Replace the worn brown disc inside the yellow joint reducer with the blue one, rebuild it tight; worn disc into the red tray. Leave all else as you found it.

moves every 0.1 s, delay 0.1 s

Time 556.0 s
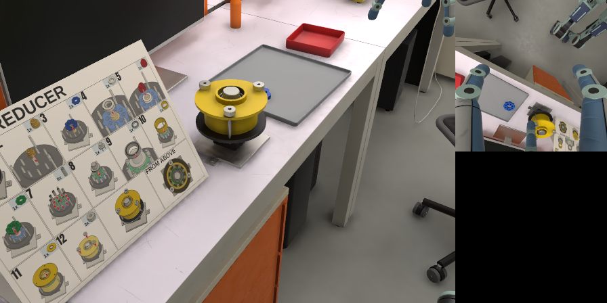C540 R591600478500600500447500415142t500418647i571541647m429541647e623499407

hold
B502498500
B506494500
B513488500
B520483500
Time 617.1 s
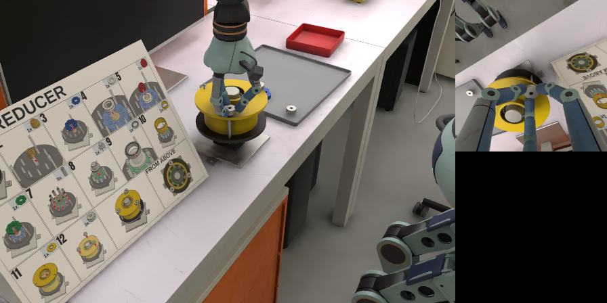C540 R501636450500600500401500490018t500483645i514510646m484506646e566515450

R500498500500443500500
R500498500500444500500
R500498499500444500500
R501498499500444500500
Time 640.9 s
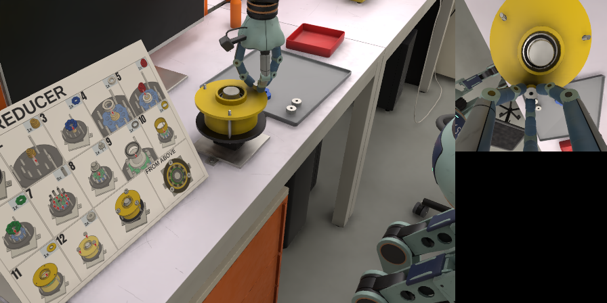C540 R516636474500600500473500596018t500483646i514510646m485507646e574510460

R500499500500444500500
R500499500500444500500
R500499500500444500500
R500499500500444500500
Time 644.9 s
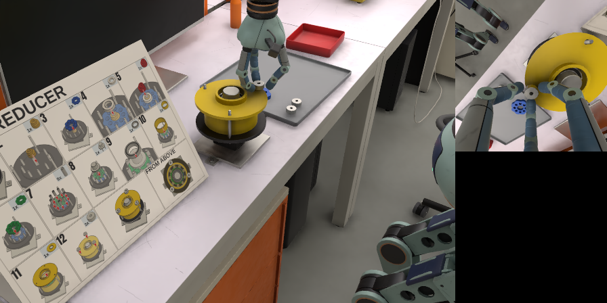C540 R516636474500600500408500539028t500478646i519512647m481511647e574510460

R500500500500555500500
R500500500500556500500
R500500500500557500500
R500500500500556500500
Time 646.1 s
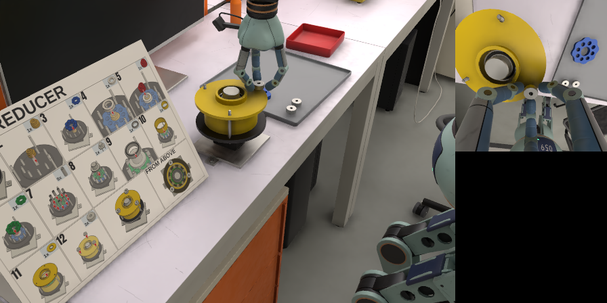C540 R516636474500600499579500561028t500478646i519512647m481511647e574510460

hold
hold
R500500500500499500500t500504501i496497500m504498500
R500500500500498500500
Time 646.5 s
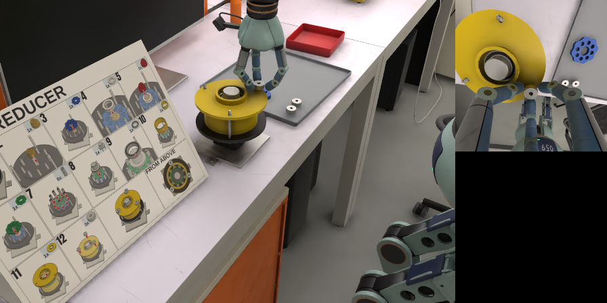C540 R516636474500600500579500561028t500478646i519512647m481511647e574510460

R500500500500495500500t500504500i496497500m504498500
R500500500500491500500t500500499i496497500m505498500
R500500500500481500500t500504498i497498498m503498498
R500500500500471500500t500509497i491494495m509495495
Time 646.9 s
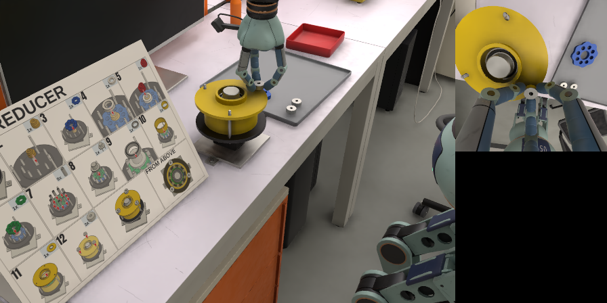C540 R516636474500600500572500569022t500480647i516509647m484509647e574510460

R500500500500459500500t500511496i489493493m512494493
R500499500500449500500i488492493m513494493
R500499500500445500500t500511495i487491493m514494493
R500499500500444500500t500512494i486489491m516493491
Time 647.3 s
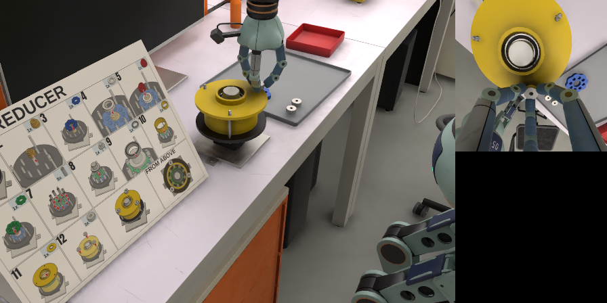C540 R516636474500600500514500599019t500482646i514510646m484507646e574510460

R500499500500445500500t500513494i485489491m517493491
R500499500500444500500
R500498500500444500500i485488491
R500498500500444500500
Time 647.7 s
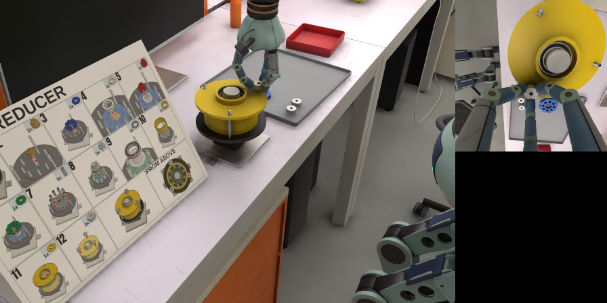C540 R516636474500600500429500570018t500483646i514510646m485507646e574510460

R500498500500444500500
R500498500500444500500m517494491
R500498500500444500500
R500498500501444500500
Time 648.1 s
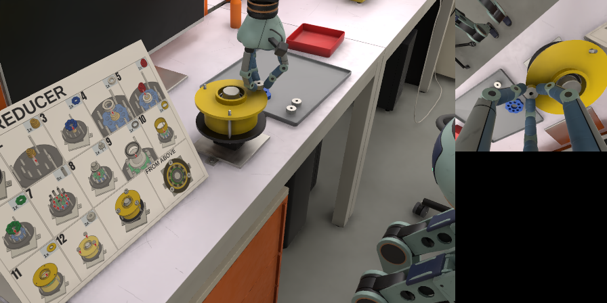C540 R516636474500600499400500504018t500483646i514510646m485507646e574510460

R500498500501444500500
R500498500500444500500
R500498500500444500500
R500498500500444500500
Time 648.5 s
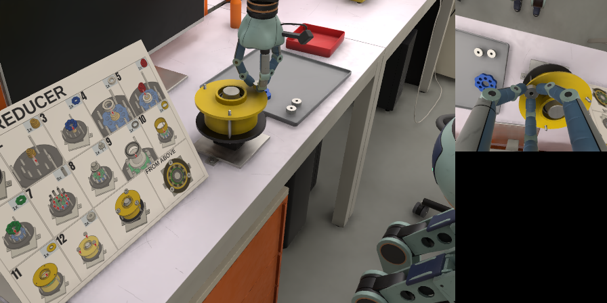C540 R516636474500600499430499428018t500483646i515510646m485508646e574510460

R500498499501444500500t500512495i485487490m517495491
R500497500501444500500
R501498500500444500500
R501500500500444500500
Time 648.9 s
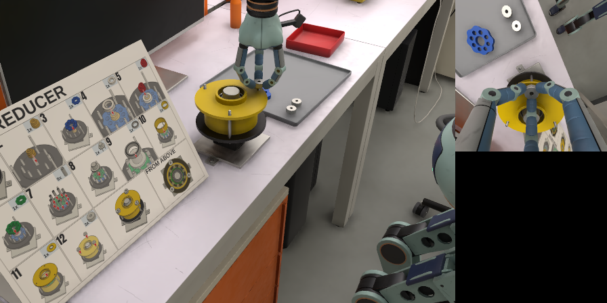C540 R516635474500600500506500400018t500483646i516507646m487509645e575510459

R500500500500444500500i483491490m514492493
R500500500500446500500i482493490m513491493
R500500500500455500500
R500500500501468500500i482496491m513488492
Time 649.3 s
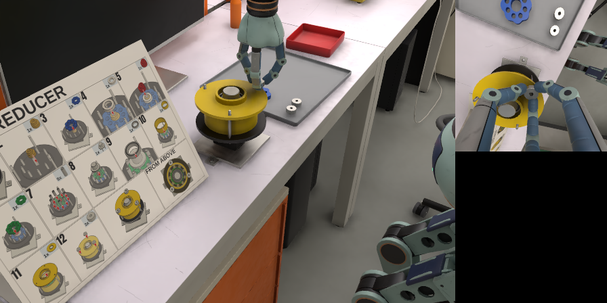C540 R516635474500600499577500436018t500483646i516505646m487511646e575510460

R500500500501483500500
R500500500500494500500
hold
hold
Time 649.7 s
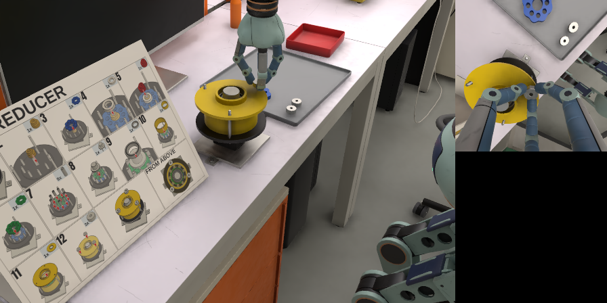C540 R516635474500600500589500455018t500483646i515507645m486510646e575510459

R501487501500504500500i483495492m515488491
R503475504500509500500
R507478513500526500500
R510490522500543500500
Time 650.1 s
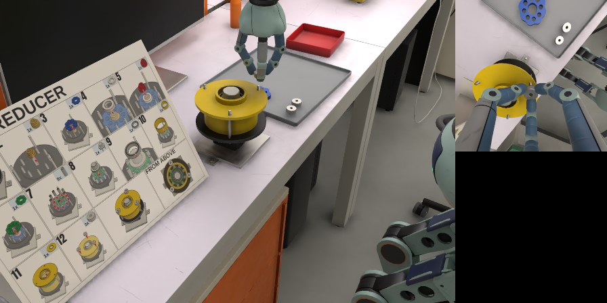C540 R517628475499600500584500445018t500483646i514508645m484509647e578507459

R512501527500553500500
R513510528500556500500i484495492
R512523527500554500500
R511535525500551500500
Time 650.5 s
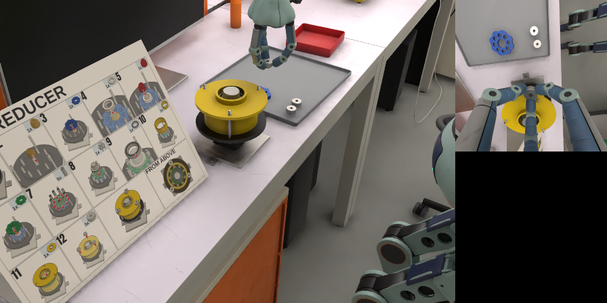C540 R522630487499600500520500402018t500483646i513508645m484509647e581507463

R512544525500551500500
R512548525500551500500
R511545522500544500500i486495493m517489490
R508539517500535500500
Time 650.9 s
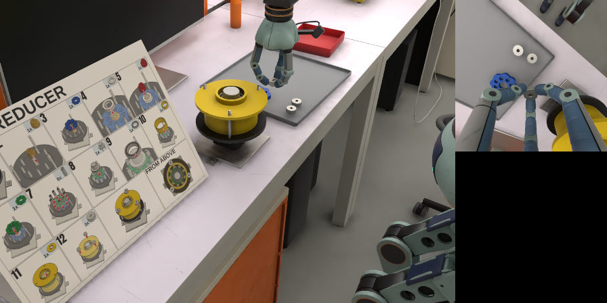C540 R527650498500600499447499415018t500483646i513508645m483509647e573515472

R505533510501521500500
R502528504501508500500
R500522501
R500515500t500507496i490498496m513492492
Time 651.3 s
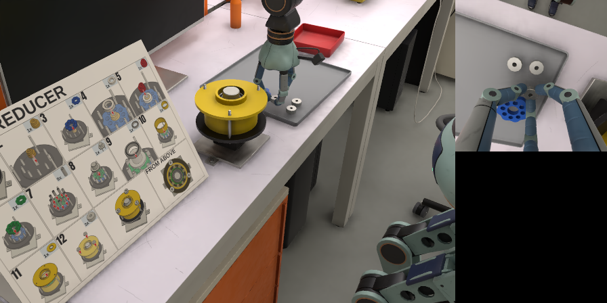C540 R529664502500600500427500432018t500483646i513509645m483509647e567525479

R500507499
R500502499m514492492
Rm515491492
hold
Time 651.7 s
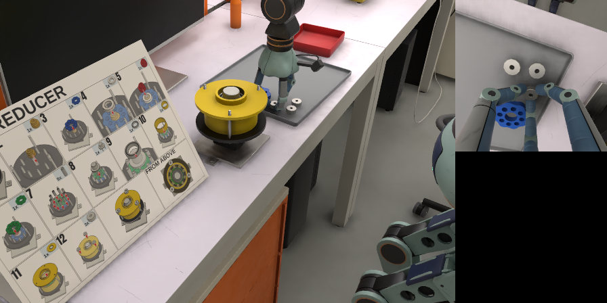C540 R529666502500600500427500432019t500483646i513509646m483509646e565527480

Rt500505498i493498497m511493494
Rt500502499i498499499m504498498
Rt500499500i501501500m499501500
Rt500497500i503502500m497502500
Rt500495500i504503500m496502500
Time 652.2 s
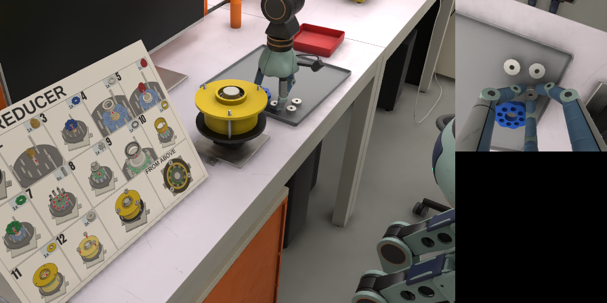C540 R529666502500600500427500432020t500482646i514509646m482510646e565527480

Rt500493500i507503500m496503500
Rt500495500m497502500
Ri504501501m499501500
hold
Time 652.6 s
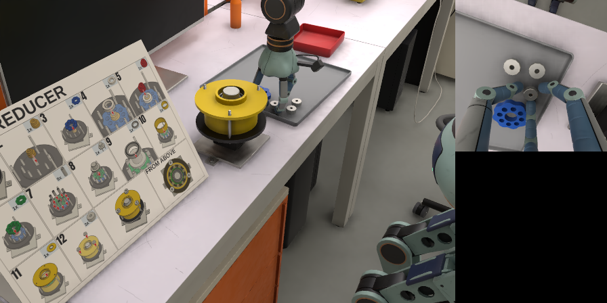C540 R529666502500600500427500432032t500476646i520512646m478512647e565527480

Rt500500501
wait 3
R500487500500501500500t500494500i505503500m495503500
R499472499t500482500i515509500m485509500
R496459494500504500500t500479500i519510500m482511500
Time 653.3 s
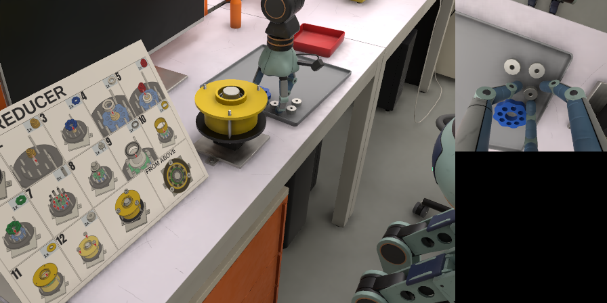C540 R529664502500600500426500432035t500474647i522513647m477513647e566526479

R492452490500507500500i515508500
R489448486500509500500
R487449484499510500500
R488456485499509499500
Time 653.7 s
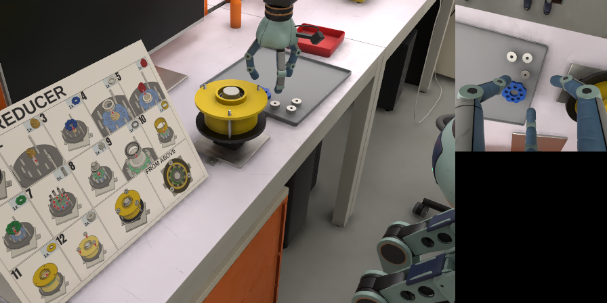C540 R526644498499600500421500439075t500454647i539523647m461523647e574514471

R489464487500508499500
R490477487500509500500
R487487484499511500500
R481494476499515500500
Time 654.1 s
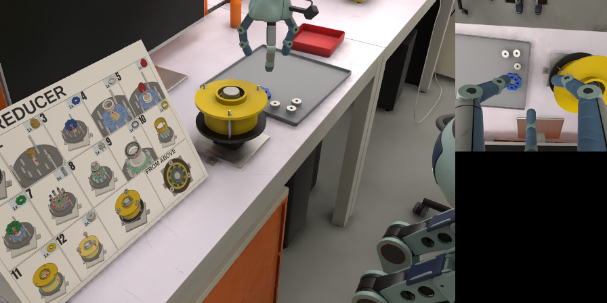C540 R521629491500600500413500451077t500453647i540523647m460523646e580507465

R474497469500520500500
R470498462500524500500
R470499461500524500500
R474500466499521500500
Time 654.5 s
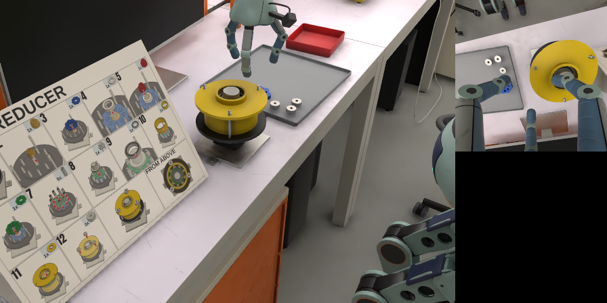C540 R511627478500600500403500478077t500453647i540523647m460523646e576509460

R479503474499517501500
R488513485500510501500
R495522494500504501500
R498523498
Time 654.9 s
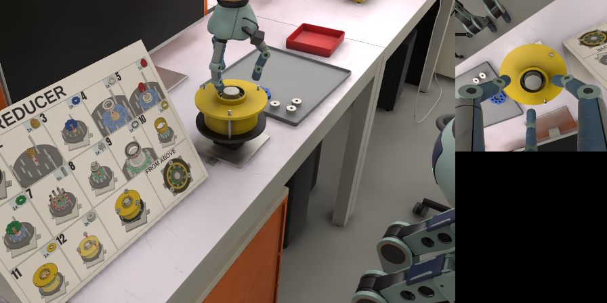C540 R502629467500600500400500502077t500453647i540523647m460523646e570513456

R500519499
R501511500
hold
hold
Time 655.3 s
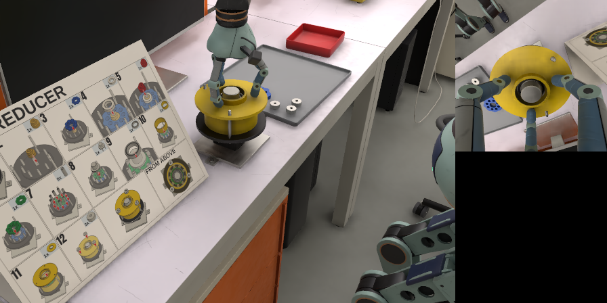C540 R502637466500600500400500503077t500453647i540523647m460523646e566516457

hold
Rt500505500i496498500m504497500
hold
Rt500505500i495498500m504497500
Rt500506500i495497500m504498500
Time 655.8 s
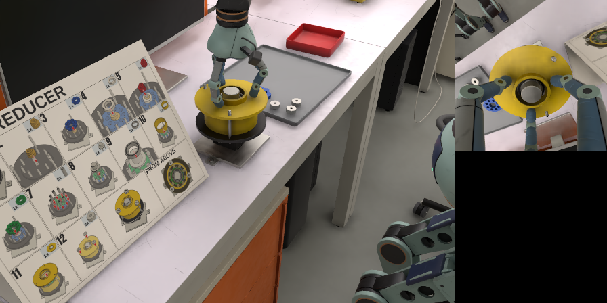C540 R502637466500600500400500503070t500457647i538522647m463521647e566516457

Rt500506500i495497500m504498500
Rt500506500i495497500m504498500
Rt500501500i500500499m504498500
Rt500504499i495497499m504498499
Rt500508498i490494497m509495498
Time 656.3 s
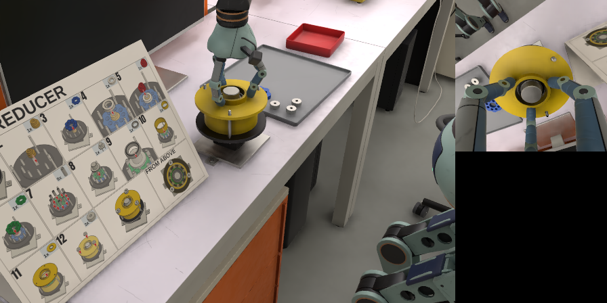C540 R502637466500600500400500503061t500463647i534520647m466520647e566516457

Rt500513496i484490495m514492496
hold
Rm514492496
Ri485491496
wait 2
R500492500
R500484500
R500477501
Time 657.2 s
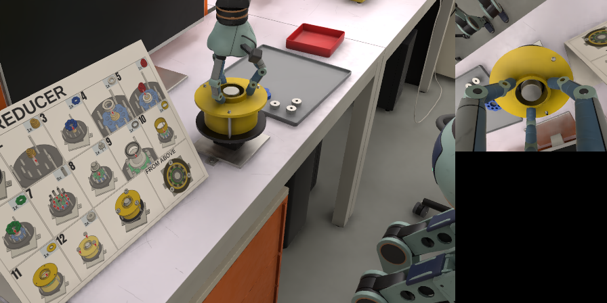C540 R502635466499600500400499503060t500463646i533520646m466519646e567515457

R501474504
R504480514
R508489526
R513496538
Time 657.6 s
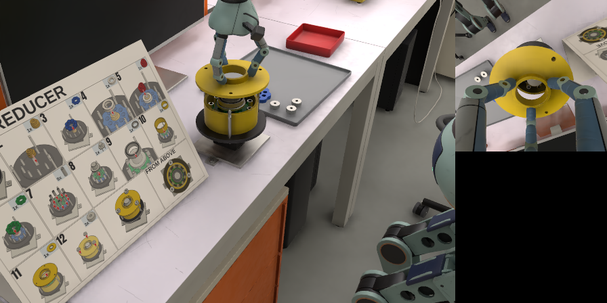C540 R503626470499600500400499503060t500464646i533520646m466519646e572511457

R516500546
R518502552
R518503556
R518507556
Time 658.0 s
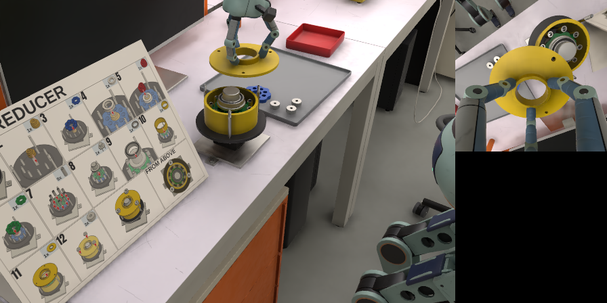C540 R510626491499600500400499503060t500464646i533520646m466519646e575511464

R519512556
R518517553
R518523552
R517526551
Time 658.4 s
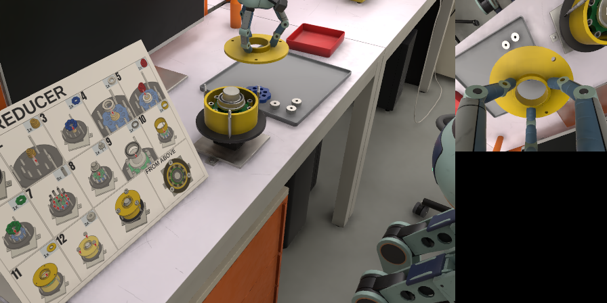C540 R517632515499600499400499503060t500464646i533520646m466519646e575515475

R517528551
R517529550
R516529549
R516527547
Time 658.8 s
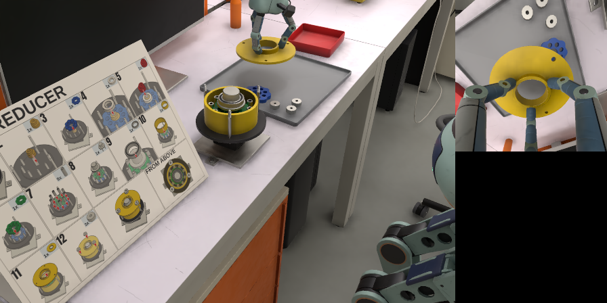C540 R525644537499600499400499503060t500464646i533520646m466519646e573525488

R515526544
R512524536
R508522525
R504521513
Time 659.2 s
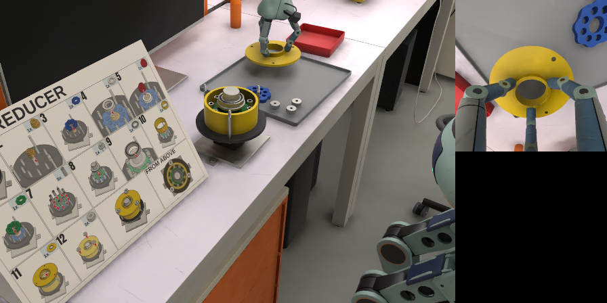C540 R530655555499600499400499503060t500464646i533520646m466519646e573538500

R501522505
R500519501
R500514500500500499500
R499506500m515492495
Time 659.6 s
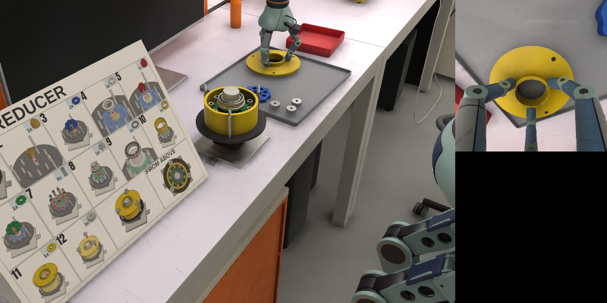C540 R531664557500600500400500503060t500464646i533520646m466519646e572545504

R500502499
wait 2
Rt500508498i489493497m511495497
Rt500503499i496498499m504498499
Rt500499500i501501500m499500500
Rt500497500i503502500m497501500
Rt500495500i504502500m496502500
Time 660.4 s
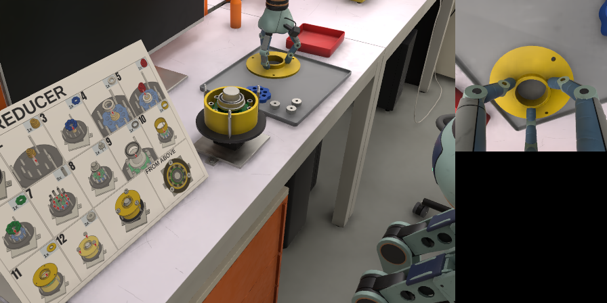C540 R531665557500600500400500503063t500462646i534520646m465520646e572546505

Rt500490500i507504500m493505500
Rt500492500i505503500m495503500
Rt500495500
Rt500499500i501500500
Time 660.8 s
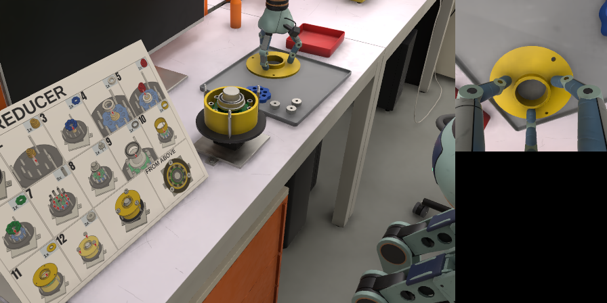C540 R531665557500600500400500503076t500454647i540523646m460523646e572546505

hold
hold
R499486499t500488500i511506500m490506500
R498472495t500476500i521512500m479512500
R494468483t500477500i520512500m480512500
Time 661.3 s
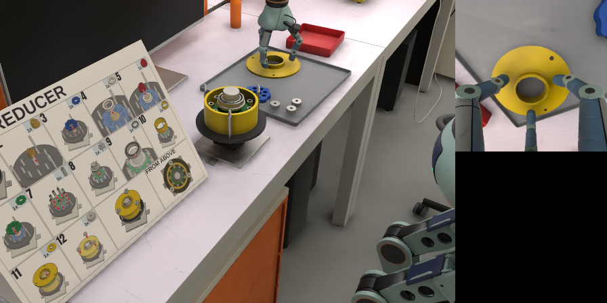C540 R531661557500600500400500503088t500447647i545526647m455526646e572544504

R490470470
R486470459
R484471451m498501500
R483471447
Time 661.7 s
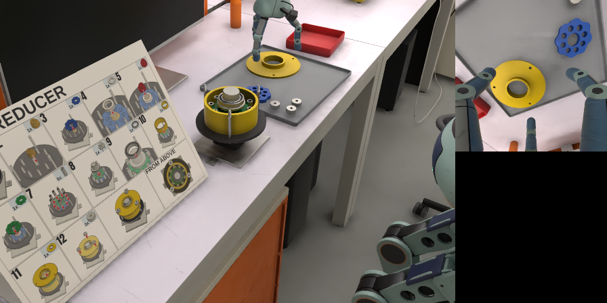C540 R526648542500600500400500503127t500428647i562536647m438536646e573532495

R482471446
R482471446
R482471447499500500500
R483474451
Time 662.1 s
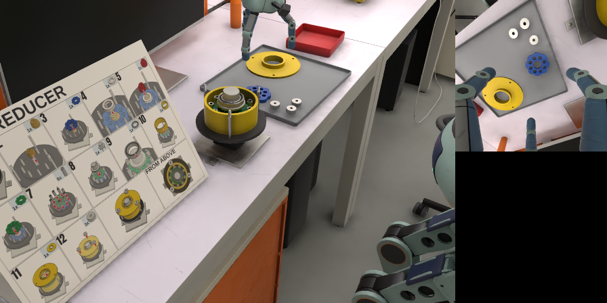C540 R519635519500600501400500503128t500428647i562536647m438536646e573519480

R484479454
R484487453
R483494449
R481498444
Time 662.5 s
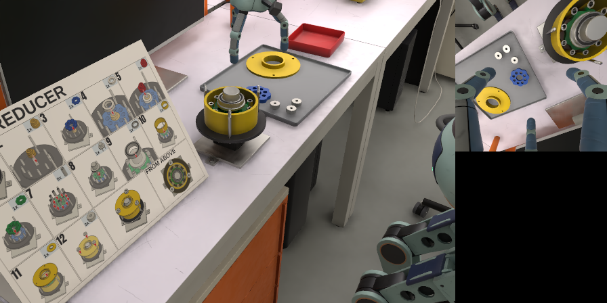C540 R512627498500600500400500503128t500428647i562536647m438536646e575513469

R480499442
R482499447
R485502455
R489514468
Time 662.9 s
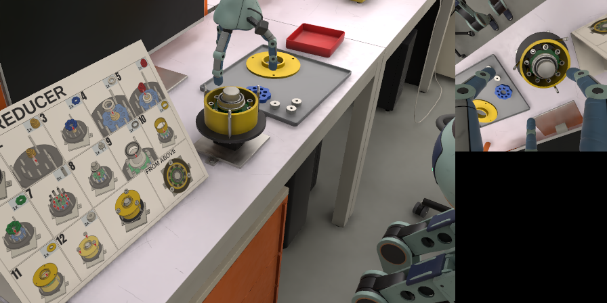C540 R504627472500600500400500503128t500428647i562536647m438536646e571512458

R493527480
R497533491
R499531498
R500526500
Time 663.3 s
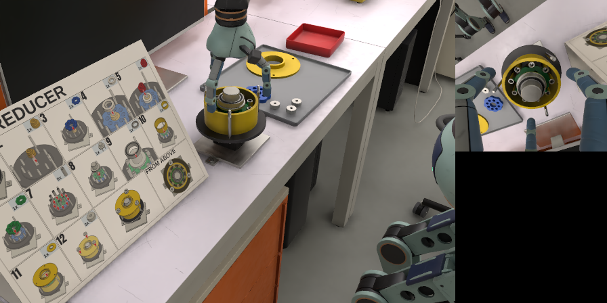C540 R502638466501600500400501503128t500428647i562536647m438536646e566516457

R500521500
R500512500
hold
hold
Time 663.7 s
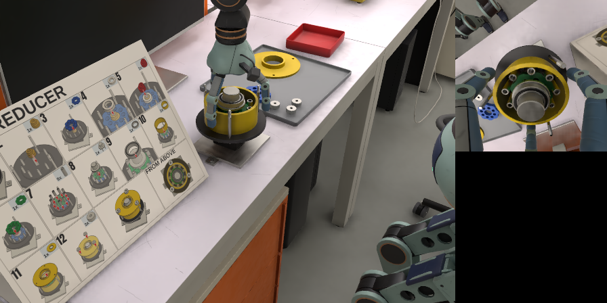C540 R502645466500600500400500503128t500428647i562536647m438536646e562520458

hold
Rt500506500i496497500m505497500
hold
Ri496497500
Rt500502500i496498500m505497500
Rt500501500i496498500m505497500
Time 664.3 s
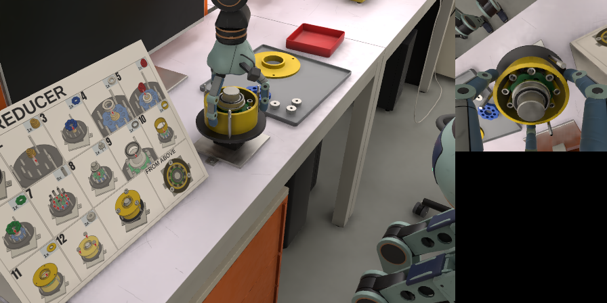C540 R502645466500600500400500503115t500434647i557533647m444533646e562520458

Rt500498500i496498500m505497500
Rt500496500i496497500m505497500
Rt500501500i498499500m503499500
Rt500507501i492496501m508496501
Rt500513501i485492501m515492501
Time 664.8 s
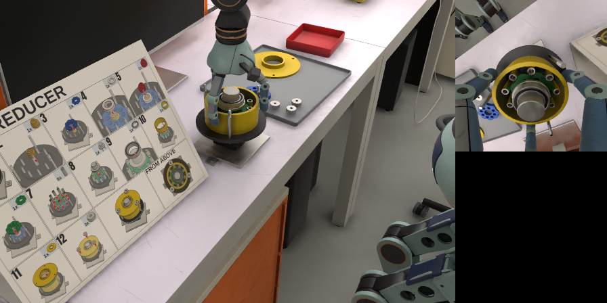C540 R502645466500600500400500503113t500433647i555531646m446531646e562520458

Rt500515501i480489500m520489500
hold
hold
Rt500512500
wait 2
R500492500
R500483500
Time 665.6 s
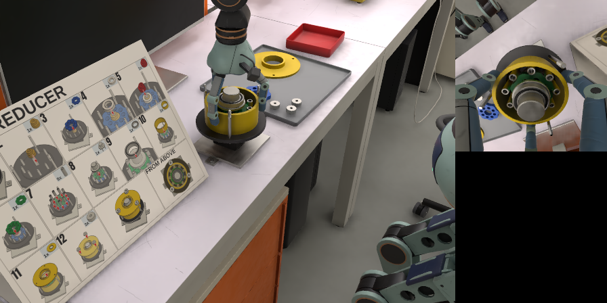C540 R502645466500600500400500503108t500437647i554530647m447530647e562520458

R500473500
R501466500
R501461501
R502460502
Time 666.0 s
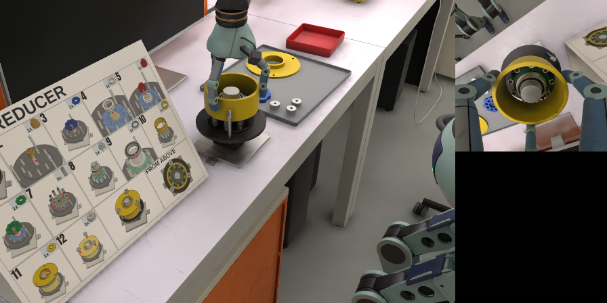C540 R502635466500600500400500503108t500437647i554530647m447530647e567515457

R508466510500501500500
R515477519500502500500
R524488530500502500500
R530497537500502499500
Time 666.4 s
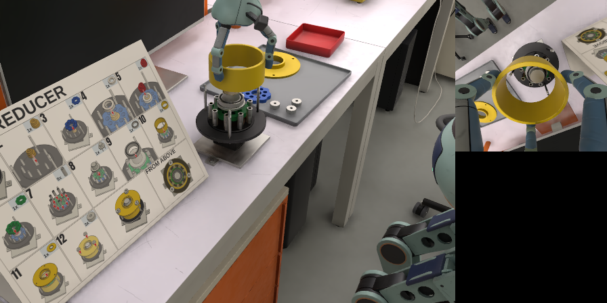C540 R505621470499600500400499505108t500437647i554530647m447530647e576508457

R535503543500503499500
R537505546500503500500
R538510546500503500500i480491500
R538515546501503499500
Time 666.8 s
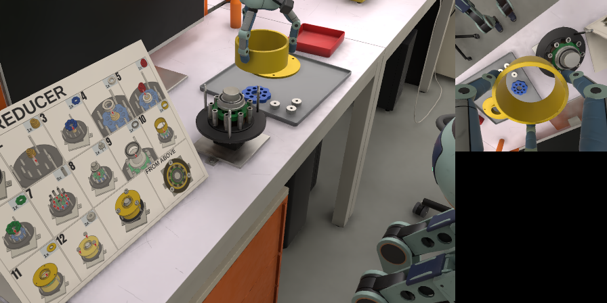C540 R519621488499600499400499508108t500437647i554530647m447530647e583505462

R536520545501503499500
R535523544501503499500
R535525543501503500500
R535527543501503500500
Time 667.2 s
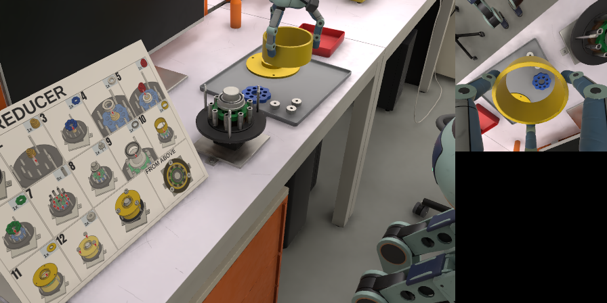C540 R535629508500600499401500513108t500437647i554531647m447530647e586506471

R535526543501503499500
R535526543500503499500
R533525540500503500500
R530524537501503500500
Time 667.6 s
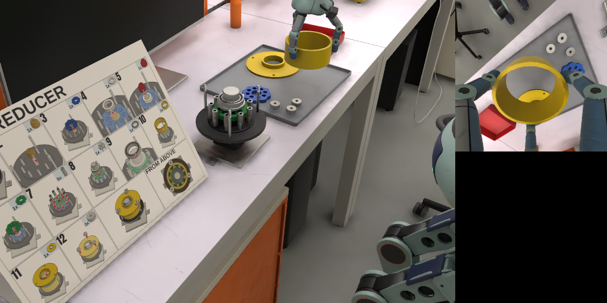C540 R550640527500600499402500517108t500437647i554531647m447530647e586512483

R523524529
R516526519501501499500i481490500m520491500
R508526510
R503526503
